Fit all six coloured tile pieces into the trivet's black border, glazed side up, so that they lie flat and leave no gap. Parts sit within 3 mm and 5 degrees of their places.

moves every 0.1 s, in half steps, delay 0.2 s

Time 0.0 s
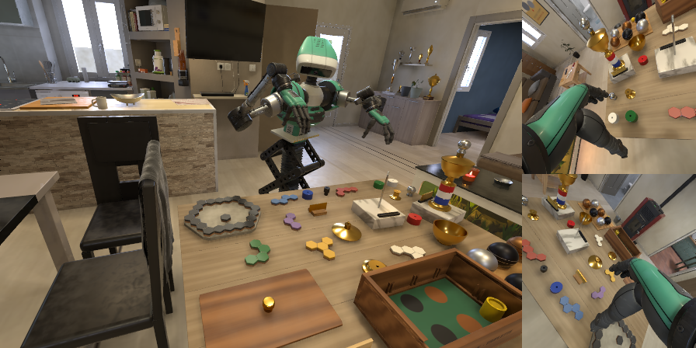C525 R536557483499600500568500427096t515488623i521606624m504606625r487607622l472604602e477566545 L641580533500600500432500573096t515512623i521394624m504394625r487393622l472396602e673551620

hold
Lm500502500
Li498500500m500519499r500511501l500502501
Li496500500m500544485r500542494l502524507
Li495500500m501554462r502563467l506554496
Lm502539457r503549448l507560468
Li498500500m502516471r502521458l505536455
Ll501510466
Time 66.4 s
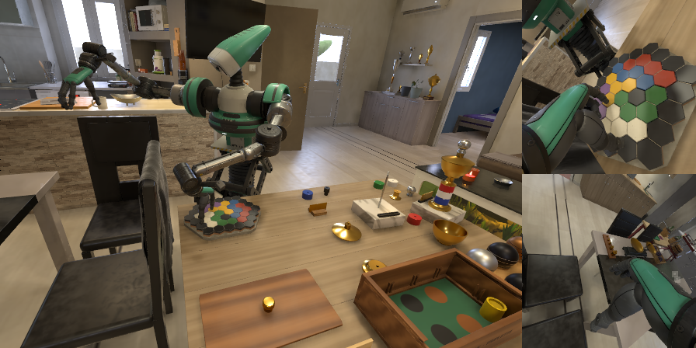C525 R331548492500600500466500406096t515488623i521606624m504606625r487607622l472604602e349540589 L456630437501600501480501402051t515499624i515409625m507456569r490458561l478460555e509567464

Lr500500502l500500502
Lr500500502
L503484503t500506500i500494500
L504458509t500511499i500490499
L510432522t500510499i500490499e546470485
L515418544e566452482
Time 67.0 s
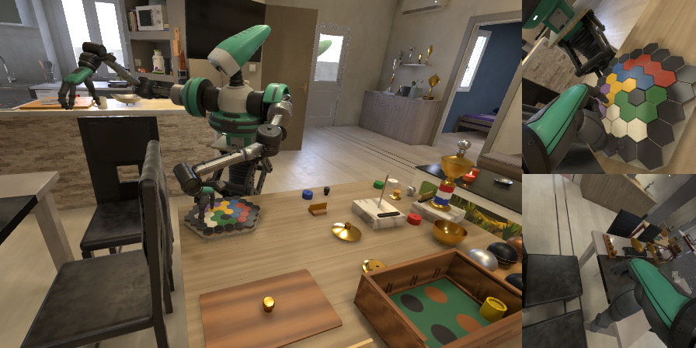C525 R331548492500600500466500406096t515488623i521606624m504606625r487607622l472604602e349540589 L456629437501600501480501402054t515500624i515406625m507457574r490460566l478461560e509566464

L522416556498500500500e572446485
L523420560e566456490
L519432553e550470496
L516448541e534478498
L510464524e520478499
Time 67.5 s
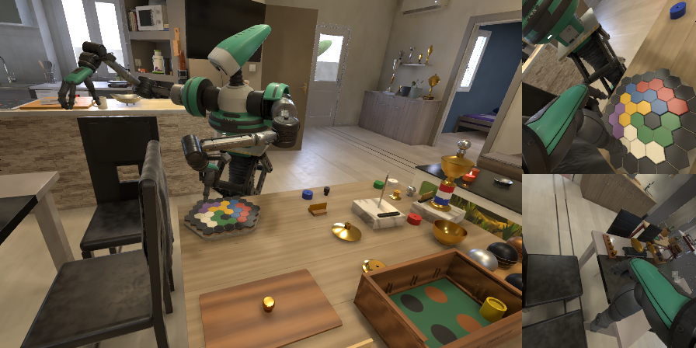C525 R331548492500600500466500406096t515488623i521606624m504606625r487607622l472604602e350540589 L460610447500600499480499402069t515511623i515396624m507457574r490460566l478461560e524556460

L505482511
hold
hold
hold
hold
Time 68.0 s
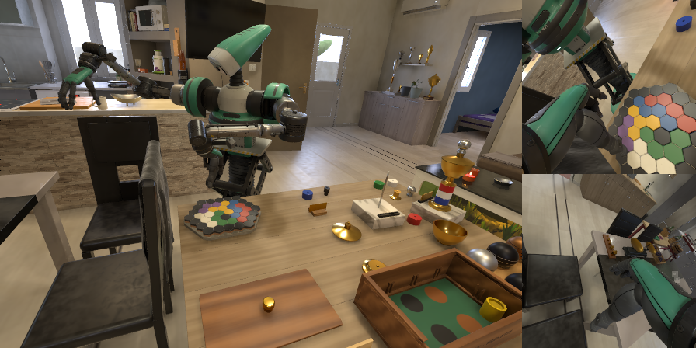C525 R331548492500600500466500406096t515488623i521606624m504606625r487607622l472604602e350540589 L462602453500600500480500402069t515511623i515396624m507457574r490460566l478461560e529552460

hold
hold
hold
hold
hold
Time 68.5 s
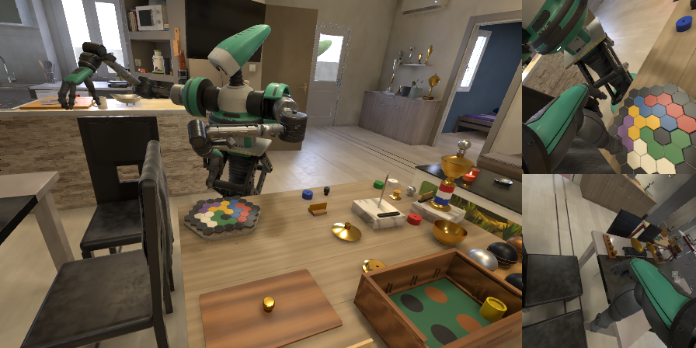C525 R331548492500600500466500406096t515488623i521606624m504606625r487607622l472604602e350540589 L462602453500600500480500402069t515511623i515396624m507457574r490460566l478461560e529552460

hold
hold
hold
hold
hold
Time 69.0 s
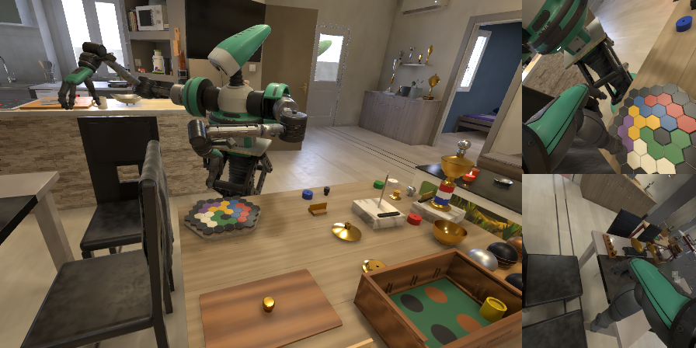C525 R331548492500600500466500406096t515488623i521606624m504606625r487607622l472604602e350540589 L462602453500600500480500402069t515511623i515396624m507457574r490460566l478461560e529552460

done
